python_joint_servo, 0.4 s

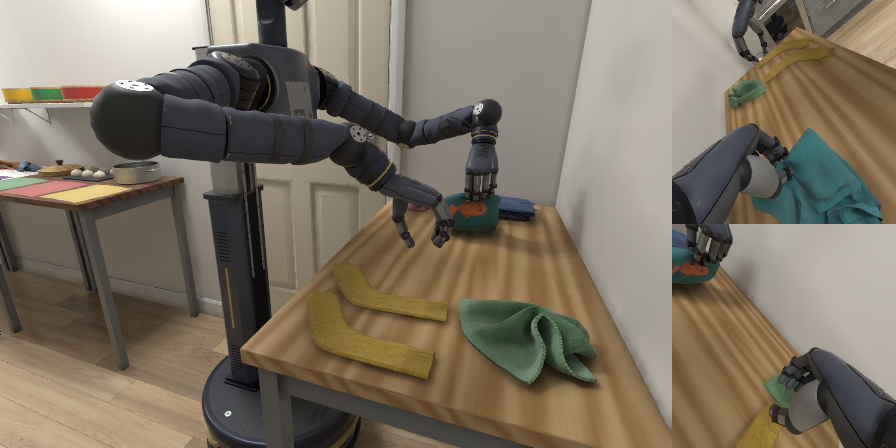R joints 58 75 -76 129 38 -46 51, 479 -244 923, 16 6 -98, 93 33 17, 30, tips 15 24 124, 21 69 125, 4 69 125, -13 70 122, -28 71 109. L joints 57 30 -50 85 80 -87 -47, 547 122 916, -1 14 -99, 0 99 14, 0, tips 17 -44 122, 21 -61 126, 4 -56 125, -13 -51 121, -28 -53 109. Torso joints 698. Base. Camera 569 -894 1172, -35 88 -32, 93 37 -2
right.servo_j([1.007, 1.317, -1.326, 2.251, 0.657, -0.799, 0.891])
right.gripper.move(0.030)
right.move_thumb(0.015, 0.024, 0.124)
right.move_index(0.021, 0.069, 0.125)
right.move_middle(0.004, 0.069, 0.125)
right.move_ring(-0.013, 0.070, 0.122)
right.move_little(-0.028, 0.071, 0.109)
left.servo_j([0.989, 0.527, -0.878, 1.482, 1.403, -1.521, -0.825])
left.gripper.move(0.000)
left.move_thumb(0.017, -0.044, 0.122)
left.move_index(0.021, -0.061, 0.126)
left.move_middle(0.004, -0.056, 0.125)
left.move_ring(-0.013, -0.051, 0.121)
left.move_little(-0.028, -0.053, 0.109)
torso.move(0.698)
base.move(0.000, 0.000, 0.000)

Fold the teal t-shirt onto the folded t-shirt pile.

right.move_thumb(0.015, 0.025, 0.124)
right.move_ring(-0.013, 0.069, 0.122)
right.move_little(-0.028, 0.072, 0.109)
left.servo_j([0.993, 0.529, -0.875, 1.480, 1.409, -1.529, -0.825])
left.move_thumb(0.019, -0.069, 0.109)
left.move_index(0.020, -0.038, 0.117)
left.move_middle(0.005, -0.046, 0.121)
left.move_ring(-0.013, -0.050, 0.121)
left.move_little(-0.028, -0.052, 0.109)
